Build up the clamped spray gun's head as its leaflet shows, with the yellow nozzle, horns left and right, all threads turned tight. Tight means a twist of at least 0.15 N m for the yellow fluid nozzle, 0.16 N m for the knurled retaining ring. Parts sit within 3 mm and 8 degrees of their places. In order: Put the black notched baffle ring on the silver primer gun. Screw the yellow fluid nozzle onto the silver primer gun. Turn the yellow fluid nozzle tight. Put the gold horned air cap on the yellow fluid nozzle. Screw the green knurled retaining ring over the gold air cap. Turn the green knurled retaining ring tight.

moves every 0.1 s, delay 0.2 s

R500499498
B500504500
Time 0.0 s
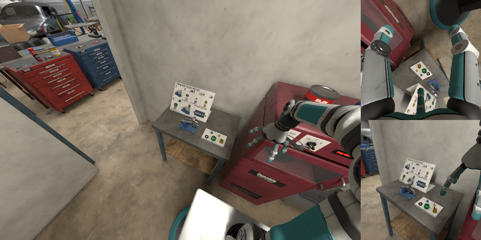C548 R612645332500600500411500546158t500410647i585472647m553573647r447573647l415472647e567537252

B500513500
B500525500
R497499501 B500537500
B500546500
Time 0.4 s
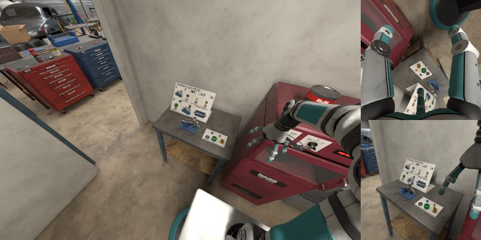C548 R612645332500600500411500546158t500410647i585472647m553573647r447573647l415472647e567537252

B500553500
B500557500
B500557500
B500554500
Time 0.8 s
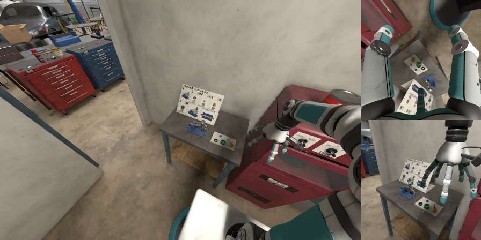C548 R612645332500600500411500546158t500410647i585472647m553573647r447573647l415472647e569537251

B500549500
B500541500
B500531500
B500519500
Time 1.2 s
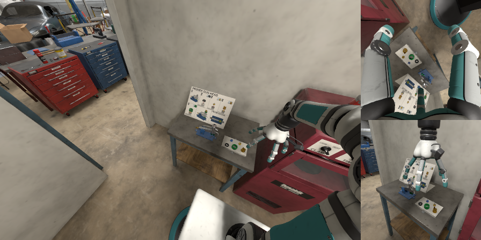C548 R613645331500600500411500546158t500410647i585472647m553573647r447573647l415472647e570537251

hold
hold
hold
hold
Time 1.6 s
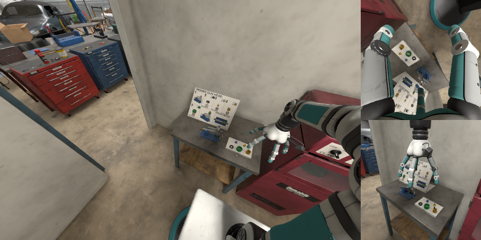C548 R613645331500600500411500546158t500410647i585472647m553573647r447573647l415472647e568537252

hold
hold
hold
hold
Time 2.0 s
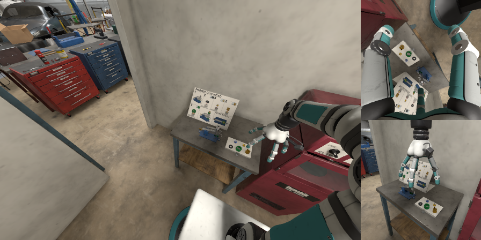C548 R612645332500600500411500546158t500410647i585472647m553573647r447573647l415472647e567537252

hold
Ri503499499l497499499
Ri511497495l489497495
Ri514496493l486496493
Ri522493486l478493486
hold
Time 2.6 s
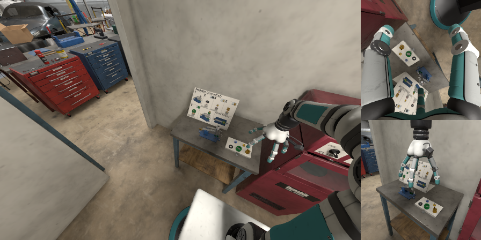C548 R612645332500600500411500546158t500410647i589471646m553573647r447573647l411471646e567537252

Ri513495489l487495489
Ri506498494l494498494
hold
Rt500501500
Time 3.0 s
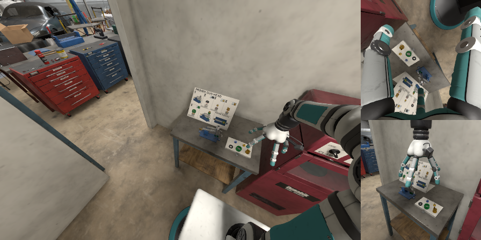C548 R612645332500600500411500546158t500410647i610464632m553573647r447573647l390464632e567537252

R501504505500499500500t500504500m498497500r502497500
R503511514500498500500t500507500m496494500r504494500
R506521526500496500500t500510500m494492500r506492500
R509528536501495500500t500511500m494491500r506491500
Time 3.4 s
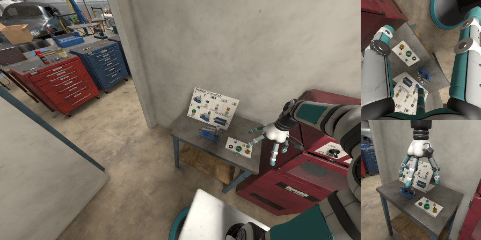C548 R613645333500600500411500546158t500411647i608465633m552572647r448572647l392465633e568537254

R511534544501494500500t500509500m494491500r506491500
R512538549501494500500t500506500m494491500r506491500
R511537547500494500500t500505500m493491500r507491500
R510533542501494500500t500505500m497497500r503497500
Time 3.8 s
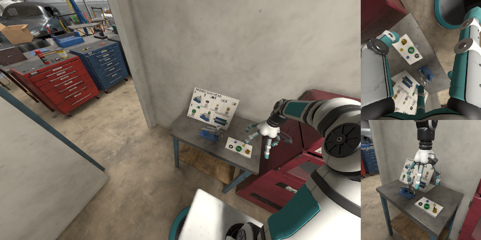C548 R616657348500600500408500539136t500424647i608465633m545562647r455562647l392465633e575544269

R508524531501495500500t500506500m497497500r503497500
R505516520501497499500t500501500m500499500r500499500
R503508511t500506501i503499497m494491500r506491500l497499497
R502504505501499500500t500498500i504498496m500499500r500499500l496498496
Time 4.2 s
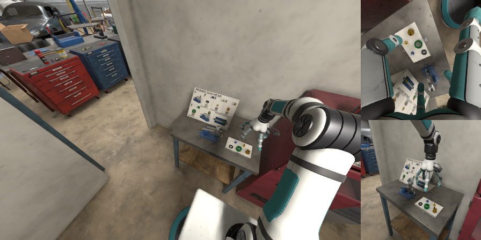C548 R620672365499600499405500531121t500431647i608465633m540555647r460555647l392465633e581558286

Rt500502500m499500500r501500500
R501499500501500500500t500501499i504499496m502503500r498503500l496499496
Rt500503499
Ri504499496l496499496
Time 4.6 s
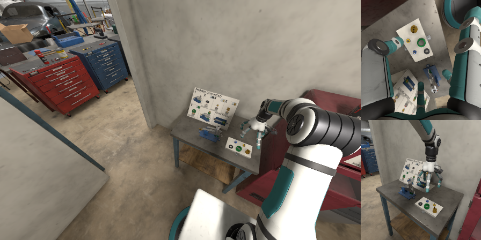C548 R621674369500600499404500529114t500432647i609464633m538551647r462551647l391464633e583561289

Ri504499496l496499496
Ri504499496l496499496
R501499498
R501498497
R501498497
hold
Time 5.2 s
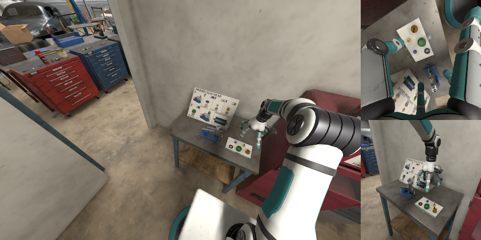C548 R621674370500600500404500530114t500435646i609465633m538553647r462553647l391465633e583561289

hold
R497509500500508500500i504498496l496498496
R494521501500516500500t500504500m498498499r502498499
R490534502500525500500t500507500m496495499r504495499
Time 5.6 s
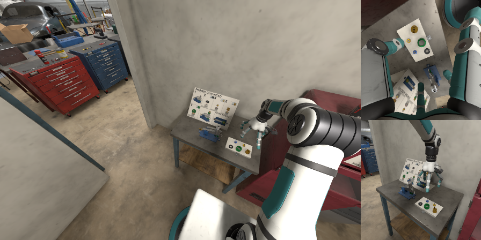C548 R620675370500600500406500534114t500435646i609465633m538553647r462553647l391465633e583561290

R486542504500533500500t500510501m494492500r506492500
R479549506500540500500t500509500m494491500r506491500
R475552507501543500500t500508500m493490500r507490500
R477549506501540500500t500508500m493490500r507490500
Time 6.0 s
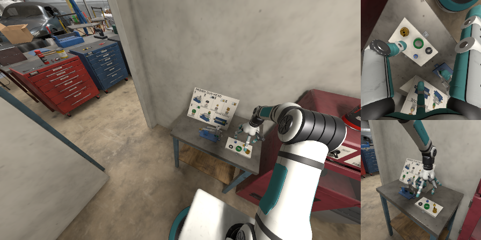C548 R615690371500600499426500567100t500443647i610464632m534547646r466547646l390464632e583566294

R483542505501535500500t500510500m493490500r507490500
R490533502501525500500t500511500m493490500r507490500
R496523500500516500500t500512500m493490500r507490500
R499511499500508500500t500511500m493490500r507490500
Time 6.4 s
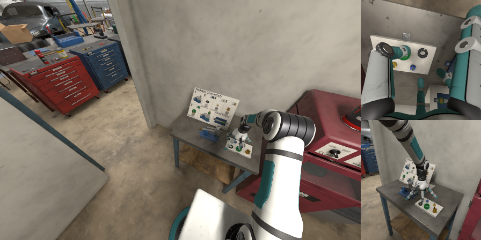C548 R607711374500600500473500596074t500453647i610464632m526536647r474536647l390464632e581577303

Rt500511500m496495500r504495500
R501499498t500505500m497496500r503496500
Rt500503500m499499500r501499500
Rt500507497i502500498m495494498r505494498l498500498
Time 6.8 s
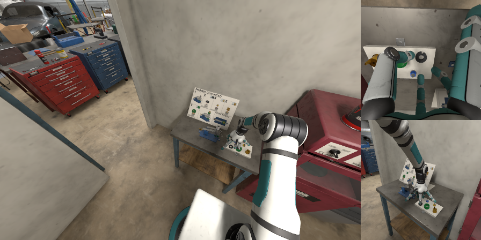C548 R606716374500600500483500599050t500467647i610464632m519527647r481527647l390464632e581581306

Rt500502500i503499497m499499500r501499500l497499497
R500502499t500504499i502500498m498497499r502497499l498500498
R500507500t500508497i500500499m495494497r505493497l500501500
R500513500t500499501i504499496m500500501r499500501l496499496
